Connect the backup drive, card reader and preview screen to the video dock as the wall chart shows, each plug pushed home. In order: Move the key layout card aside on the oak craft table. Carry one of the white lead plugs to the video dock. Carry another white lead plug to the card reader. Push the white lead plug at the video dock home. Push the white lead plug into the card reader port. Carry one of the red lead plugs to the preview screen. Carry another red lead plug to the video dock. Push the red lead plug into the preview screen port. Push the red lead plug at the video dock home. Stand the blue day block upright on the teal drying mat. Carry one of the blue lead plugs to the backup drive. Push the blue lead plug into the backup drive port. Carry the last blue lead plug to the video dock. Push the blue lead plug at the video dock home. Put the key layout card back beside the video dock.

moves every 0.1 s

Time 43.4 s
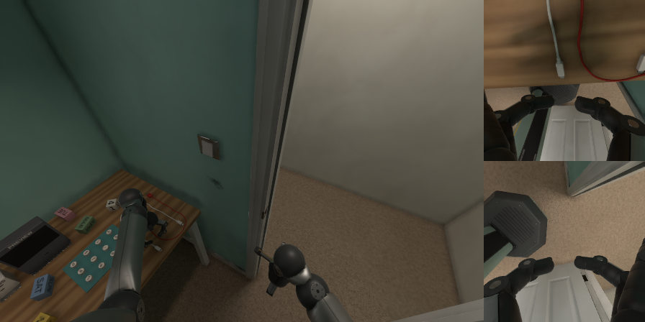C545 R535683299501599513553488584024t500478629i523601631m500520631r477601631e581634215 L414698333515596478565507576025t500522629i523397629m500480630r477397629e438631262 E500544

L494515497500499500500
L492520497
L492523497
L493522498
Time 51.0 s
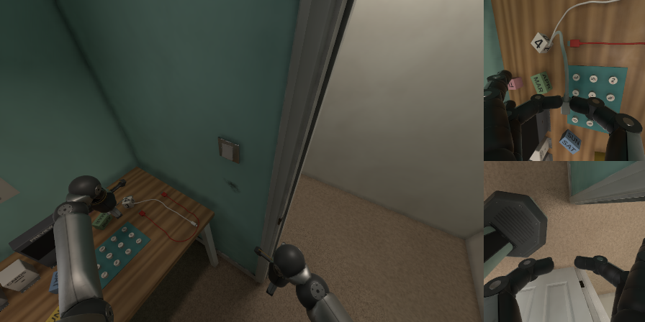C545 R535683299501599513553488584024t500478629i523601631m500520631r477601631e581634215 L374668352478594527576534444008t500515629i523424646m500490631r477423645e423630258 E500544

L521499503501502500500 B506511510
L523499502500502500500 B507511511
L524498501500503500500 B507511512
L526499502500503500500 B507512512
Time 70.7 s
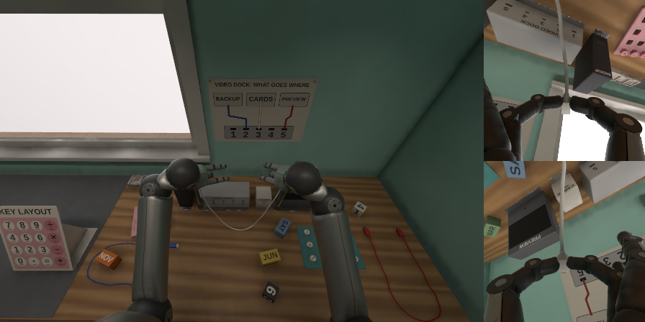C545 R540626357502578562409475534007t500485629i523577645m500510631r477576645e565634256 L464634360491582556403506475008t500516629i523398629m500490631r477397629e454632262 E500544

R499509493497500501500 L519543501486512505500
R498511493497500501500 L520546501486513503500
R498512492497500501500 L519547501486513501500
R498513491497500501500 L518549501488511500500
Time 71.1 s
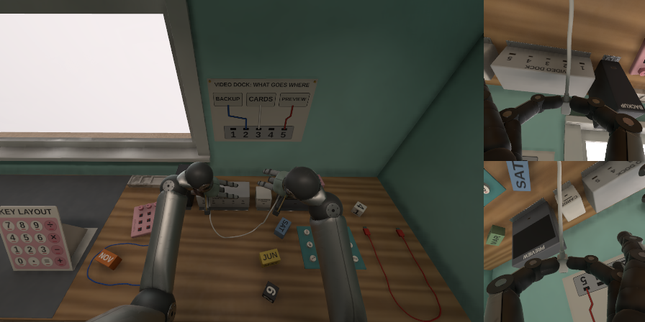C545 R540632353501581558409476535007t500485629i523577645m500510631r477576645e563635253 L473656361497592538400499494008t500516629i523398629m500490631r477397629e456630265 E500544

R498512491497501501500 L518548502491509498500
R498511492497500501500 L516548502493506496500
R498510493497500501500 L514547501494504495500
R498508494 L512543500495503495500
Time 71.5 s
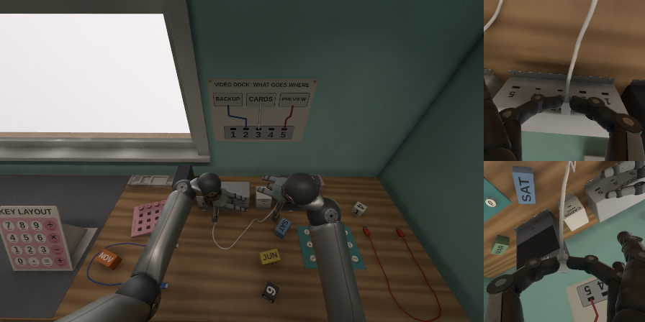C545 R539637350500584555410476537007t500485629i523577645m500510631r477576645e563636249 L480677362504596527400503503008t500516629i523398629m500490631r477397629e446629270 E500544

R498507495499500500500 L510536501497503496500
R499505495499500500500 L507525500498502497500
R500503496499500500500 L505515500499501497500
L503507500
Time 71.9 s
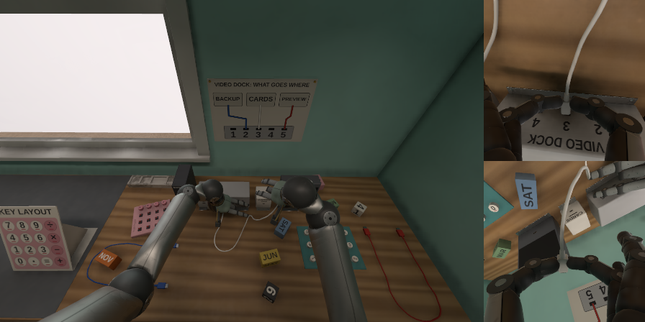C545 R538639349500585553410477537007t500485629i523577645m500510631r477576645e564636248 L483688362508597524400507505008t500516629i523398629m500490631r477397629e441627272 E500544

hold
hold
hold
L499499499501501501500
L498500499501501502500
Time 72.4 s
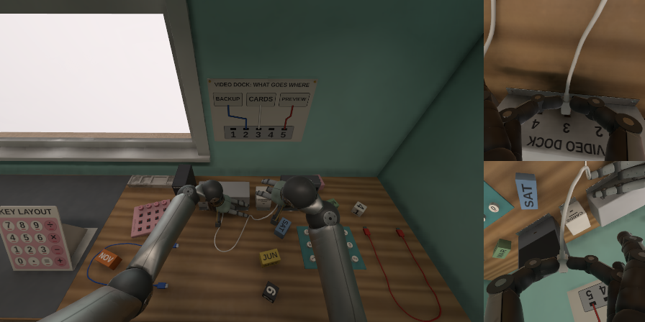C545 R539639349500585553410477537007t500485629i523577645m500510631r477576645e564636248 L483688362509597524400508505008t500516629i523397629m500490631r477397629e441627272 E500544

L498501499501500502500
L499501499500500502500
hold
Rt500508495m500488494r500501500
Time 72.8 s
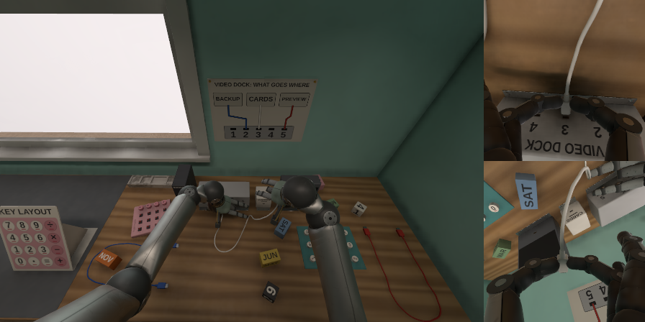C545 R539639349500585553410477537007t500485629i523577645m500510631r477576645e564636248 L482689362506597525400505506008t500516629i523397629m500490631r477397629e440627273 E500544

hold
hold
L499499500
L499499502
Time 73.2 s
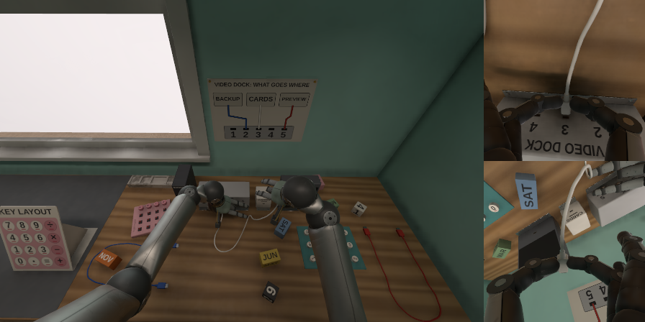C545 R539639349500585553410477537008t500485628i523577645m500510631r477578645e564636248 L482689362506597525400505506008t500516629i523397629m500490631r477397629e440626273 E500544

L500499503
L500499503
L500499503
L500499503
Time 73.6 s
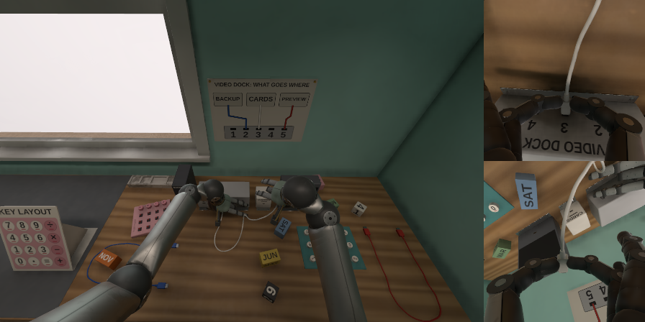C545 R538639349500585553410477537007t500485628i523577645m500510631r477578645e564636248 L482689364506597525400504506008t500516629i523397629m500490631r477397629e440626274 E500544

hold
L500498501
hold
L500499501
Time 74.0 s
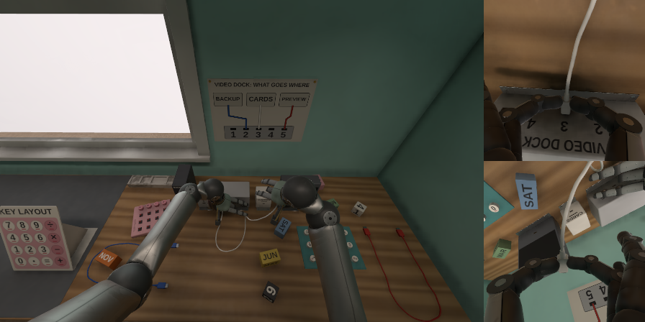C545 R539639349500585553410477537008t500485628i523577645m500510631r477578645e564636248 L482689365506597525400504506008t500516629i523397629m500490630r477397629e440625275 E500544

hold
hold
hold
L501499501
L501499502
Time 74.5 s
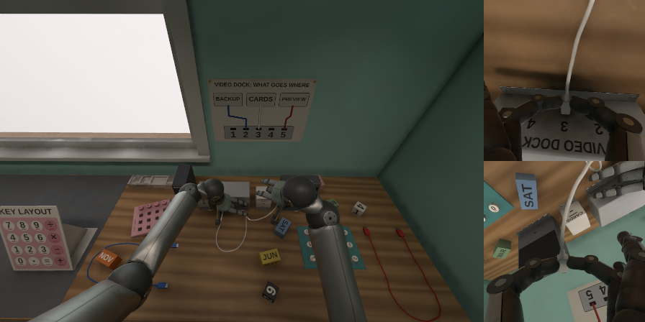C545 R539639349500585553410477537008t500485628i523577645m500510631r477578645e564636248 L482689365506597525400504506008t500516629i523397629m500490630r477397629e440625275 E500544

L501498503
L501498504
L502498504
L502498505
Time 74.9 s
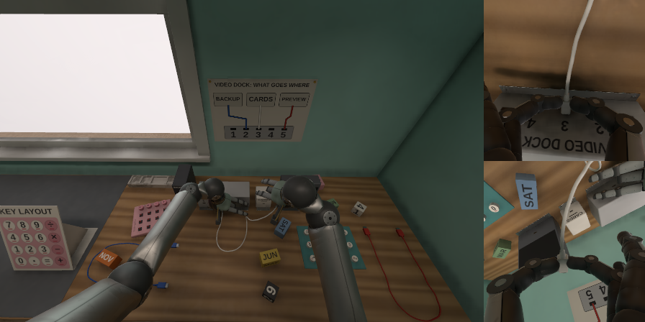C545 R539639349500585553410477537008t500485628i523577645m500510631r477578645e564636248 L482689366506597525400504506008t500516629i523397629m500490630r477397629e441625276 E500544

hold
L500498504
L500498505
hold
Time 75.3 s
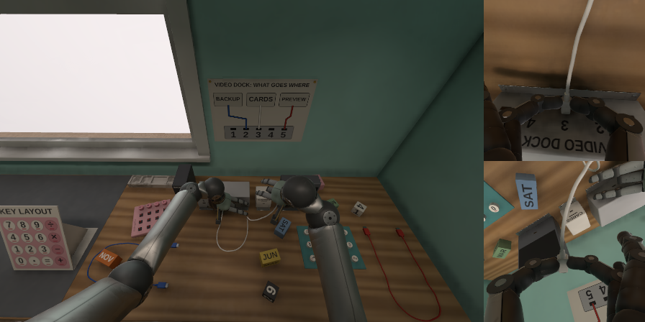C545 R539639349500585553410477537008t500485628i523577645m500510631r477578645e564636249 L482689366506597525400504506008t500516628i523397629m500491630r477397629e440625277 E500544

L502498505
hold
hold
hold
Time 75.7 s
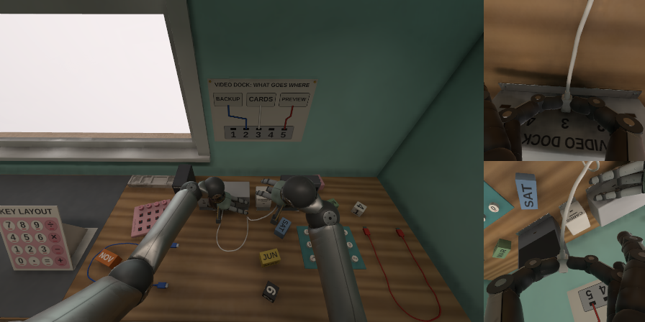C545 R539639349500585553410477537008t500485628i523577645m500510631r477578645e564636248 L482688367506597525400504506008t500516629i523397629m500491630r477397629e441624277 E500544

hold
L501499501t500494497i500498498m500509495
L500499500t500498499i500499499m500503498r500499499
Lt500501500i500499500m500500501r500499500
L500499499m500499500
Lt500501500
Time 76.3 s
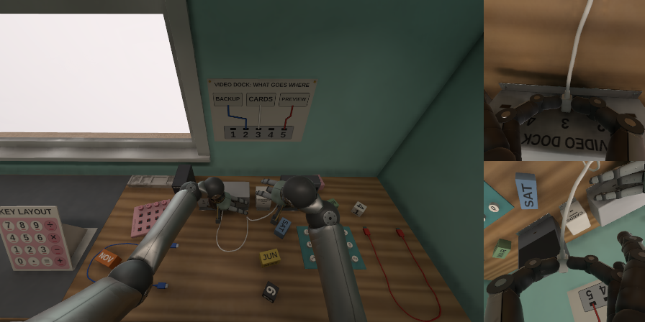C545 R539639349500585553410477537008t500485628i523577645m500510631r477578645e564636248 L482688366506597525400505506011t500517629i523397629m500489631r477397629e440624276 E500544

L500499499501500500500t500501500i500501501m500499499r500501501
L499500498503501500500t500503500i500502502m500497500r500502502
L499501496504503500500t500504500m500497500
L499502496505504500500i500501501r500501501
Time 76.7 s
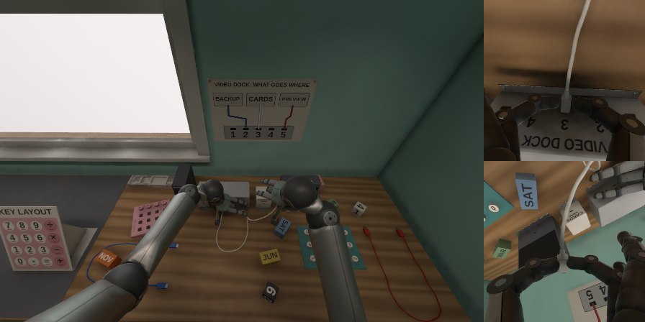C545 R539639349500585553410477537008t500485628i523577645m500510631r477578645e564636248 L482689366507595529400504509016t500520629i523399630m500487630r477399630e438625275 E500544

L500501496505503500500t500501500i500499499m500496500r500499499
L499501497503502499500t500499500
L500500498t500498500
L500499499500500500500
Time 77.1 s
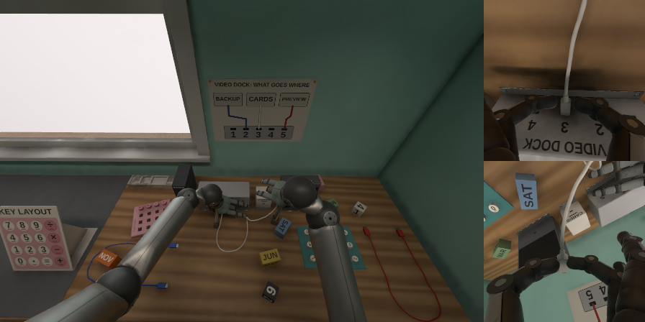C545 R539639349500585553410477537008t500485628i523577645m500510631r477578645e564636248 L481689365508594532401504511019t500520629i523398629m500484630r477398629e434626273 E500544

hold
hold
L500499499500502500500t500498500m500501500
L499499499500504500500t500495500m500505500
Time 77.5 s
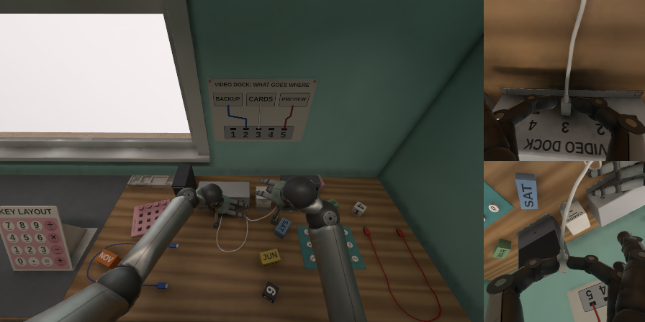C545 R538639349500585553410477537008t500485628i523577645m500510631r477578645e564636248 L481689365508594532401504513017t500518629i523397629m500484630r477398629e434626273 E500544

hold
Lt500496500m500505500
Lt500496500m500505500
Lt500496497i500502502m500508495r500502502
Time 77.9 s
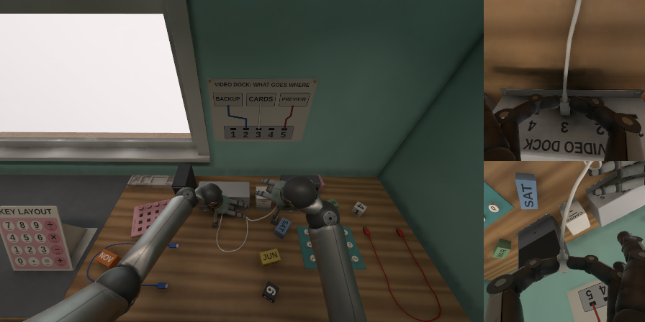C545 R539639349500585553410477537008t500485628i523577645m500510631r477578645e564636248 L481689365509594532401504514010t500515629i523397629m500488631r477398629e434626273 E500544

L500498500498499498500t500491494i500506505m500517489r500505504
L501498500496498497500t500486490m500523482r500506505
L501497501495498497500i500506505m500521485r500506505
L502497502496499497500t500485491i500506505m500523485r500506505
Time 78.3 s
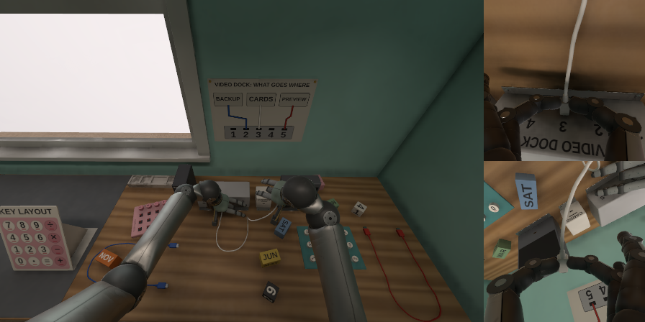C545 R539639349500585553410477537008t500485628i523577645m500510631r477578645e564636248 L481689365512596526401509512008t500514628i523404634m500489629r477404634e437625274 E500544

L503497503498499498500i500507505r500507505
L503497505i500507505r500507505
L503498506t500485490i500507504r500507504
Li500507504r500507504
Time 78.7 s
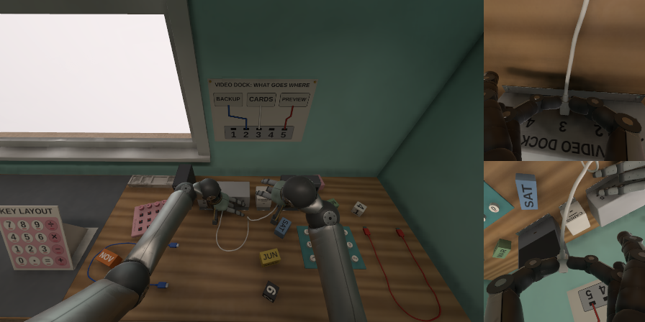C545 R539639349500584553410477537008t500485628i523577645m500510631r477578645e564636249 L482689366512596525401510510007t500514628i523412640m500489630r477412640e439625276 E500544

Li500507504r500507504
L502497506i500507504r500507504
Li500506503r500507504
L501497506
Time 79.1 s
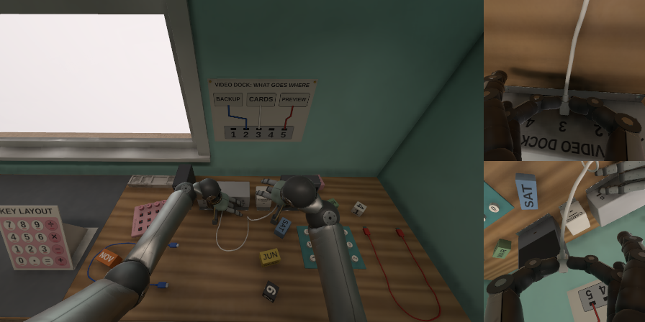C545 R539639350500585553410477537008t500485628i523577645m500510631r477578645e564636249 L481689366512596525401510511007t500514628i523418644m500489630r477418644e439625276 E500544

L502497506
L503497506i500503501m500523484
L504496508
L504496510
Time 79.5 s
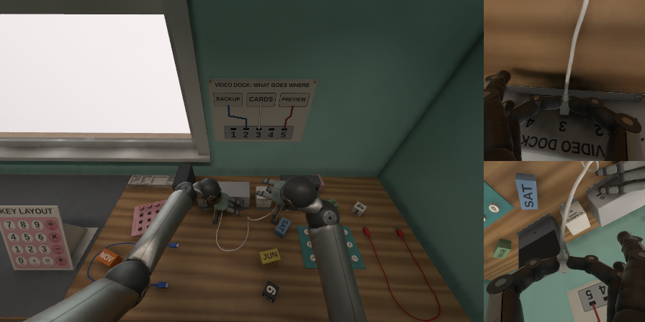C545 R539639350500584553410477537008t500485628i523577645m500510631r477578645e564636249 L481689367512596525401510510007t500514628i523423645m500489630r477421645e439625277 E500544

L504496510
hold
L503497503
L502497500
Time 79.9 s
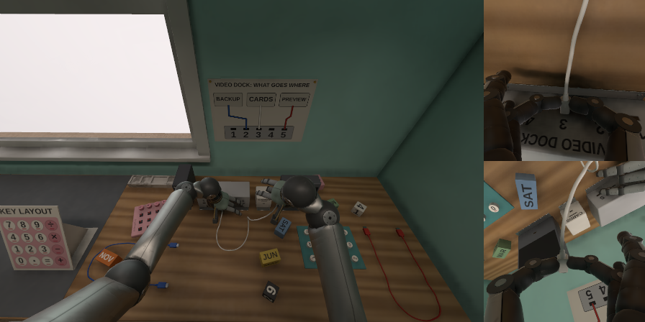C545 R539639350500585553410477537008t500485628i523577645m500510631r477578645e564636249 L482689367512596525401510510008t500514629i523423645m500489630r477421645e439624277 E500544

L501498498
L501499496
L501499496
hold
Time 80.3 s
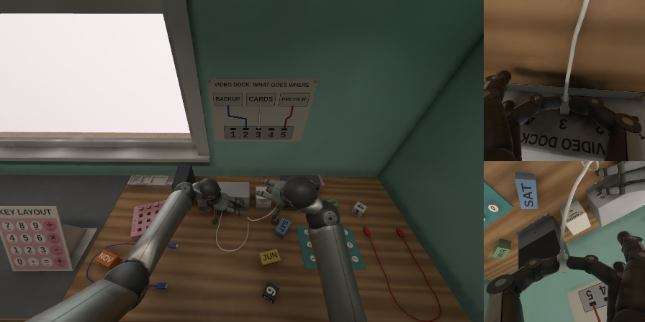C545 R539639349500585553410477537008t500485628i523577645m500510631r477578645e564636247 L481689366513596526401510510007t500514629i523423645m500489630r477421645e438625275 E500544

hold
hold
hold
L502499497501499501500
L502499498501496502500
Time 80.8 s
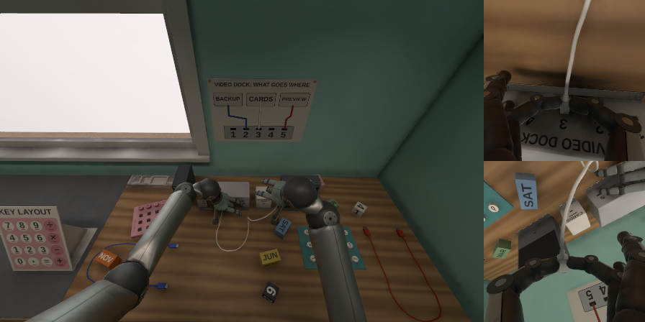C545 R539639349500585553410477537008t500485628i523577645m500510631r477578645e564636247 L481689366512596526401510509007t500514629i523423645m500490630r477421645e438625275 E500544

L501499499501496502500
L501499501501496502500
L502498504
L502498506
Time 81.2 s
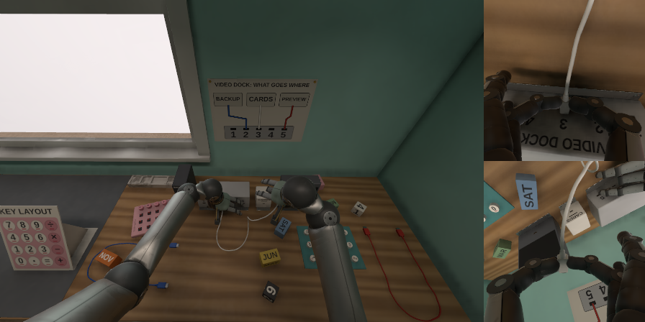C545 R539639349500584553410477537008t500485628i523577645m500510631r477578645e564636248 L482689367508596527400507506007t500514629i523423645m500489630r477420644e438625276 E500544

L502497508
L503497509
L503497509501497500500
hold
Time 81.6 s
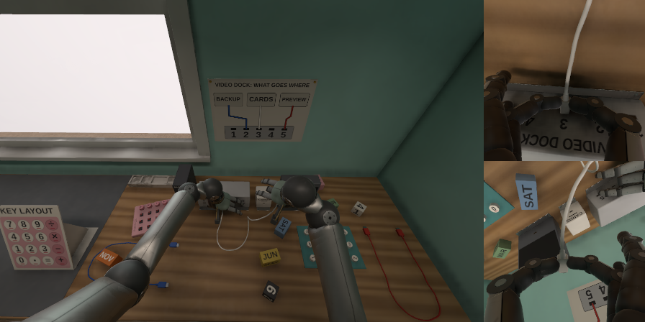C545 R539639350500584554410477537008t500485628i523577645m500510631r477578645e564636249 L482689368508596527400507507007t500514629i523423645m500490630r477419644e439624277 E500544

L502497505
L501497502
L501498500
L500499498
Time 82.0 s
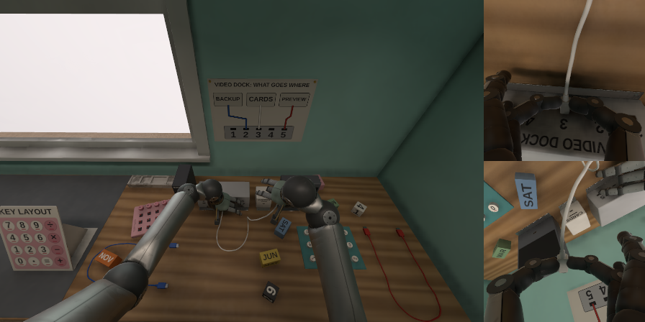C545 R539639349500585553410477537008t500485628i523577645m500510631r477578645e564636248 L481689366508596528400507506007t500514629i523423645m500489630r477420644e438625275 E500544

hold
hold
L501499499
hold
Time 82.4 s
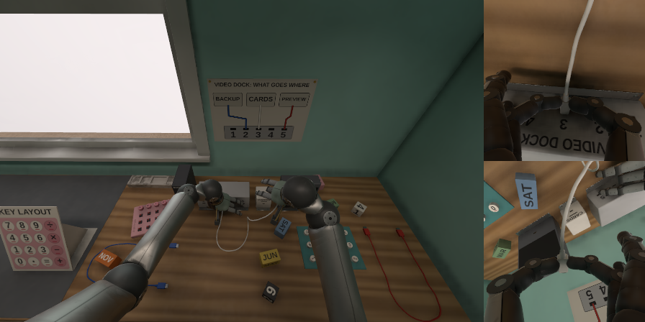C545 R539639349500585553410477537008t500485628i523577645m500510631r477578645e564636248 L482689366508596528400507506007t500514629i523423645m500490630r477419644e438625275 E500544

hold
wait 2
Rt500507496i500512494m500487493r500512494
Ri500515492r500515491
Ri500515491r500515491
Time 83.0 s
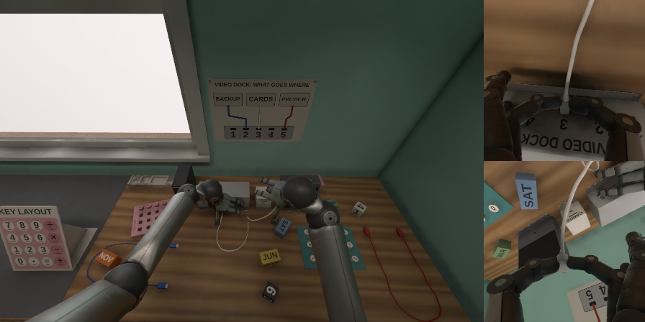C545 R539639349500585553410477537008t500485628i523588640m500510631r477588639e564636248 L482689366508596528400507506007t500514629i523423645m500490630r477419644e438625275 E500544

Ri500514490r500514490
Ri500514489r500511492
Ri500510492r500508494
Ri500506495r500506495
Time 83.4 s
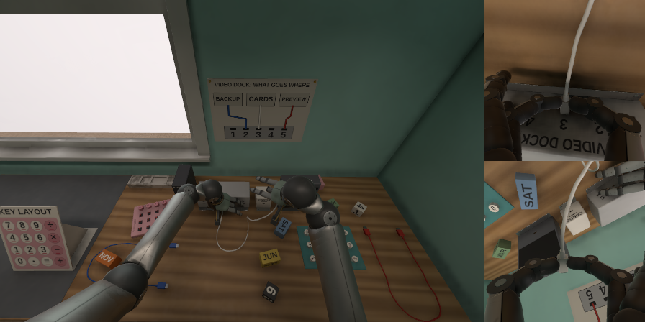C545 R539639349500585553410477537008t500485628i523601630m500510631r477600631e564636248 L482689366508596528400507506007t500514629i523423645m500490630r477419644e438625275 E500544

hold
hold
Lt500492496m500513493r500501500
Lt500499500m500501500r500500501
L500499499500499500500t500501500m500499500r500499500
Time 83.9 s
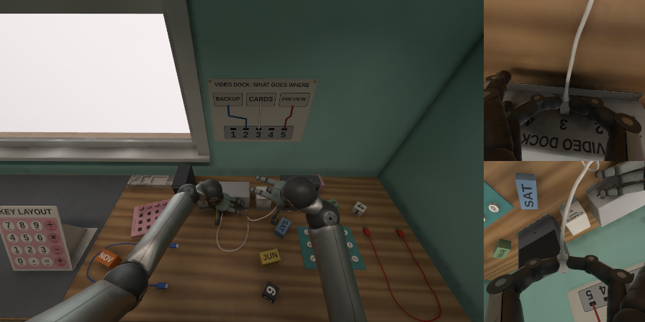C545 R539639349500585553410477537008t500485628i523603628m500510631r477603628e564636248 L482689366508596528400507506007t500515629i523423645m500490630r477420644e438625275 E500544

Lr500501500
Lt500501499m500500499r500500499
L500498499501500500500t500501499m500500499r500499499
L499496499t500505499i500498499m500496499
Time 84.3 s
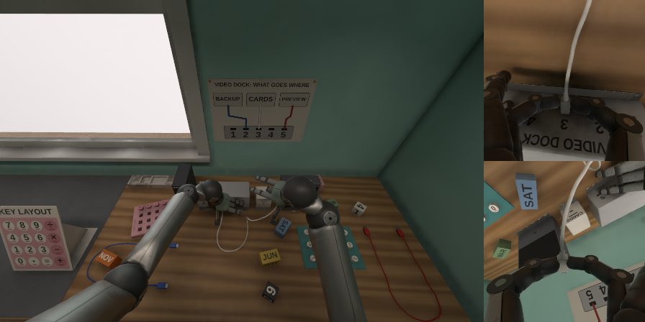C545 R538639349500585553410477537008t500485628i523603628m500510631r477603628e564636248 L482689366509595529400507506011t500517629i523423645m500488631r477421646e437625274 E500544

L499492497500499501500t500509499i500488493m500490499r500488492
L499484495500498500500t500511501i500486492m500488500r500482488
L500477493501497500500t500507501i500482489r500475482
L500468490502494499500t500503500i500485491m500496500r500485490
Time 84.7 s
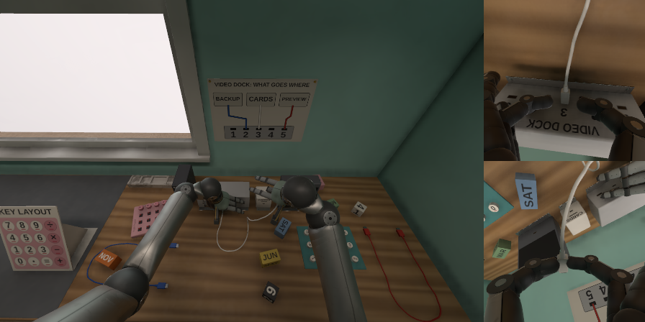C545 R539639349500585553410477537008t500485628i523603628m500510631r477603628e564636248 L481684365508595529400507505028t500524629i523412639m500478630r477414642e439627272 E500544

L499460489503490498500i500489492m500499500r500488490
L497454489506485497500i500493495r500493494
L496450488507480496500
L495449487508478495500i500498498
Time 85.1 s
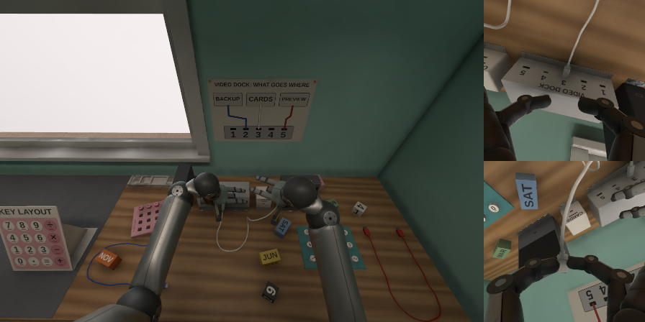C545 R539639349500585553410477537008t500485628i523603628m500510631r477603628e564636248 L480663360505592539402512484032t500526628i523398630m500476630r477398630e449631263 E500544

R499500500 L495451487509477494500
R497503502498497499500 L492463486508477493500
R494507504497494497500 L487476484507476492500
R489514507495490494500 L481491481505475491500
